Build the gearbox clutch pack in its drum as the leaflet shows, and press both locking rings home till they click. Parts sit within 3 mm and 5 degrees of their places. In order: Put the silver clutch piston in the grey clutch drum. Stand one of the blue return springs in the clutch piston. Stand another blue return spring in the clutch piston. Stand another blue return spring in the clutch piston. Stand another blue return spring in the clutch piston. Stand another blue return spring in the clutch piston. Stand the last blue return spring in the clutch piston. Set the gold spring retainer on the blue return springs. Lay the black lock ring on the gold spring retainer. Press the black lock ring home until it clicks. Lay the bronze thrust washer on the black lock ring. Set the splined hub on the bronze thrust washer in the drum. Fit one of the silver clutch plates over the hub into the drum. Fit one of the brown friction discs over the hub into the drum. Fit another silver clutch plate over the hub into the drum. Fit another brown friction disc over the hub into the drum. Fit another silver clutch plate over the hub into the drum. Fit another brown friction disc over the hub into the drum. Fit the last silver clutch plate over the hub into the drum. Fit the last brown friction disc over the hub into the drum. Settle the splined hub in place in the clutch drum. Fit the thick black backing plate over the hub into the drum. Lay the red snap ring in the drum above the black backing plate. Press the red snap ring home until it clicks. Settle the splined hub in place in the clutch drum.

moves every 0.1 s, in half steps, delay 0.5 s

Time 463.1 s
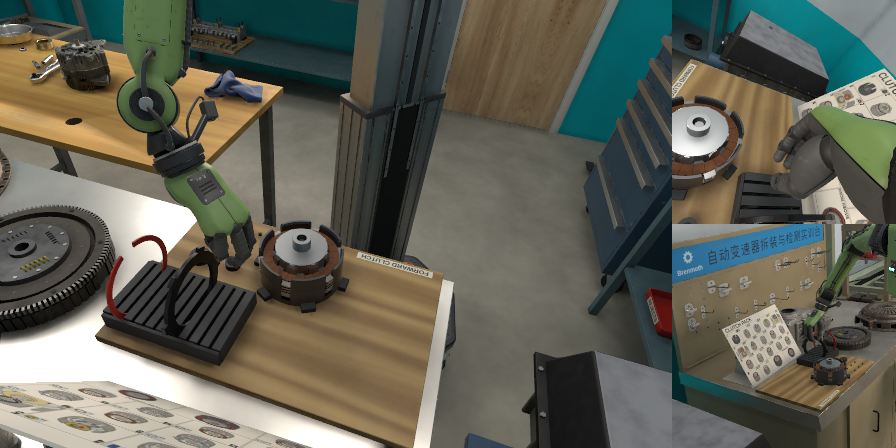C542 R469618357497600505580505441014t515533624i524562625m507562625r490540566e462510405

hold
R502500499
hold
hold
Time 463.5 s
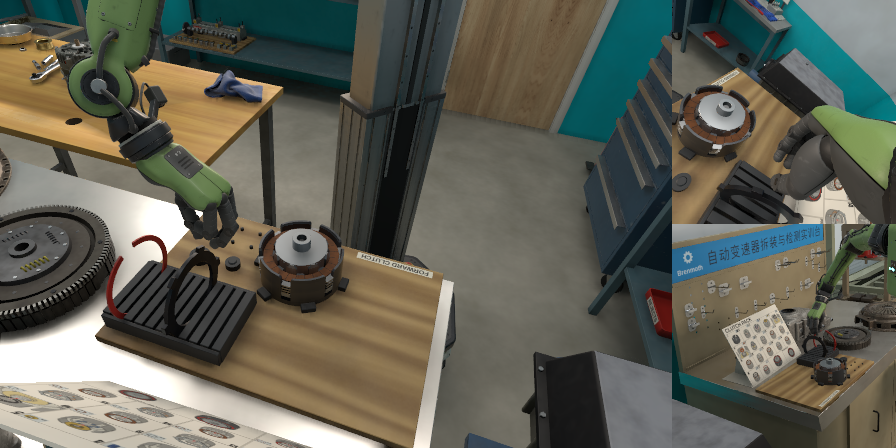C542 R463611357498600493596500472015t515532624i524562625m507562625r490540566e462508403

B500500497
B500500489
B500500482
B500500485
hold
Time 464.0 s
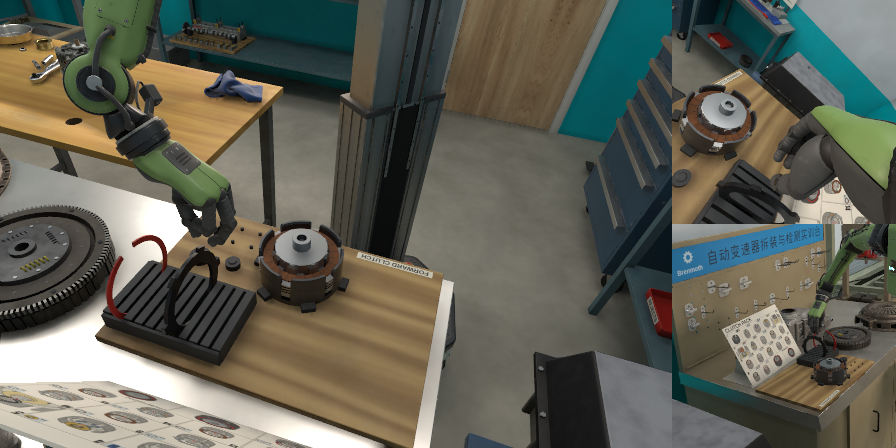C542 R462611357498600492596500473015t515532624i524562625m507562625r490540566e462507403

hold
hold
R503512497493500503500 B500500500
R505524496483498505500
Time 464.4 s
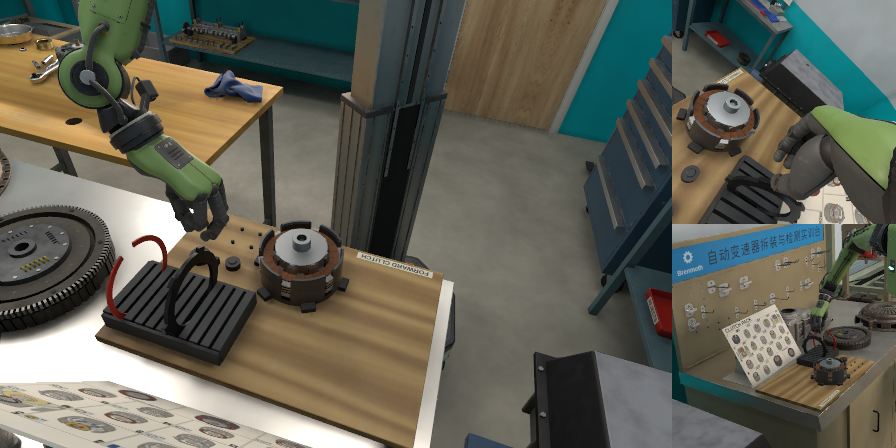C542 R458611360497600492595500470015t515532624i524562625m507562625r490540566e460507406

R503532497477498507500
R503536497475500508500
R502534495475500508500
R500528496477500507500
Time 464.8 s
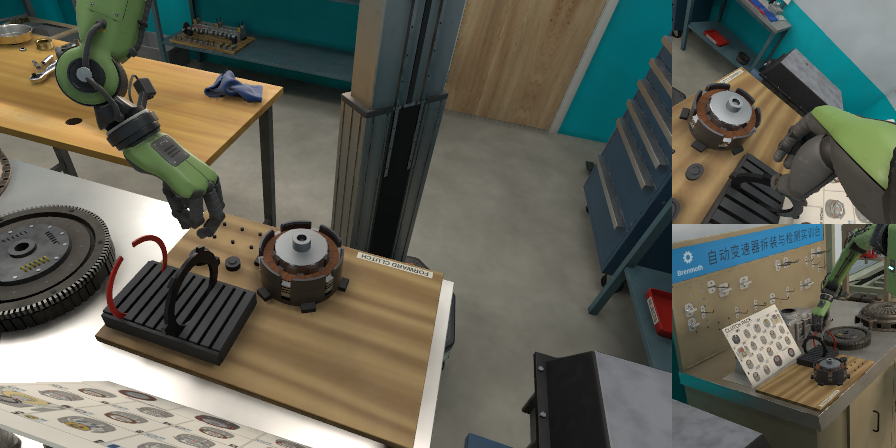C542 R458611361497600491595500470015t515532624i524562625m507562625r490540566e459507407

R499526498481500506500
R500524500483500505500
R502514499
hold
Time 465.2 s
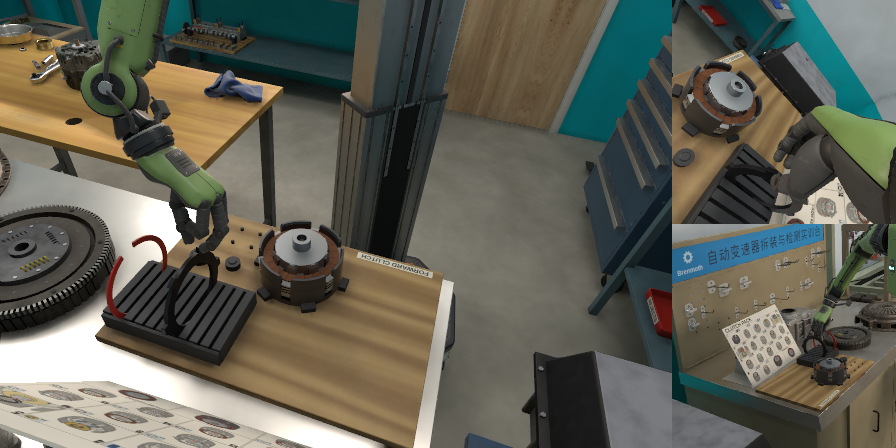C542 R458618359492596475595500470015t515532624i524562625m507562625r490540566e458513413

R502500499
hold
Rt500504500i500496500m500495500
Rt500505500i500495500
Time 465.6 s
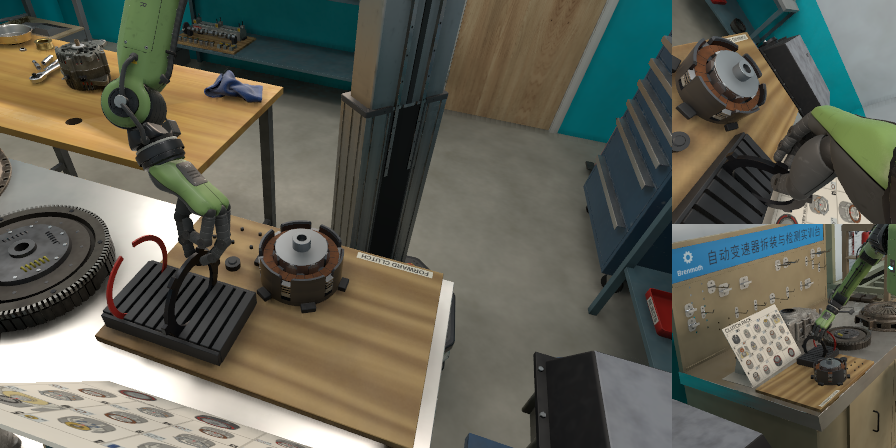C542 R458623358488592462595500470015t515532624i524562625m507562625r490540566e458520419

Ri500495500m500494500
Rt500504500i500495500m500494500
Rt500504500i500495500m500494500
Rt500499500i500495500m500499499
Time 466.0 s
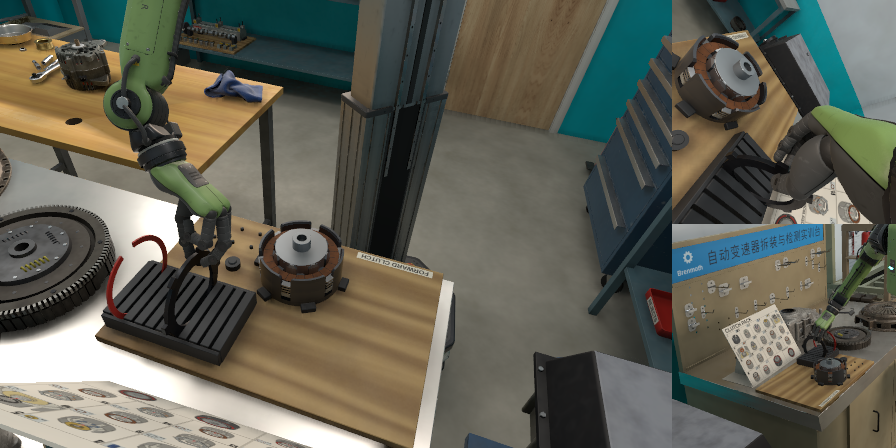C542 R458623358488592462595500470015t515532624i524562625m507562625r490540566e459521420

Rt500503499i499499500m499498499
Rt501509497i499498499m499496498r500500498
Rt501514496i499497498m499494498r500500497
Rt501512496i499496498
